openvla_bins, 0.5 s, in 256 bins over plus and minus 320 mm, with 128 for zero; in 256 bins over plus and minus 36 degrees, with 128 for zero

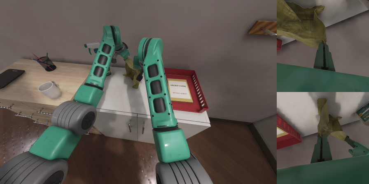R 20 -136 567, -9 3 99, -99 -10 -9, 2. L -91 -246 672, 14 7 99, -72 -68 15, 2. Base. Head 23 52. Camera 660, 0 -62 -79

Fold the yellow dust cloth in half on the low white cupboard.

147 130 153 148 135 117 0 144 131 151 155 140 114 11 128 128 128 128 128
